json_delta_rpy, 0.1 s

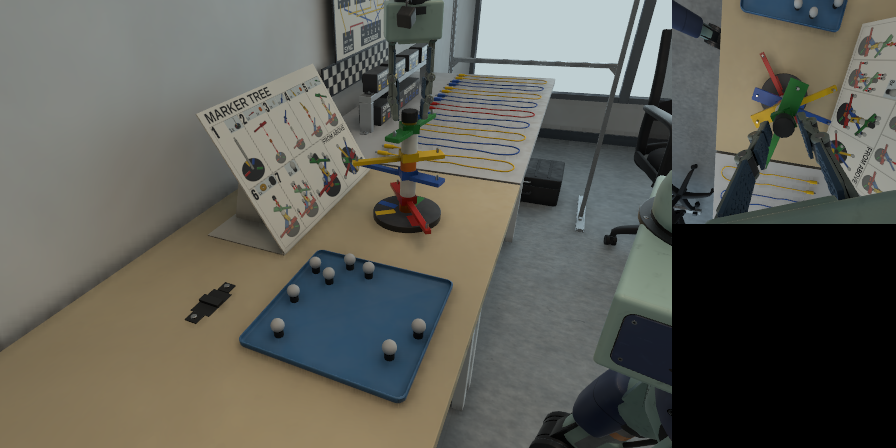R 510 -228 237, 0 0 -100, 80 61 0, 41. Base. Camera 97 516 491, 54 -66 -51, -79 -61 -5

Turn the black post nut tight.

{"arm": {"position": {"x": -0.1, "y": -0.3, "z": 0.0}, "rotation": {"roll": 0.0, "pitch": 0.0, "yaw": -0.7}, "grip": 0.14}}
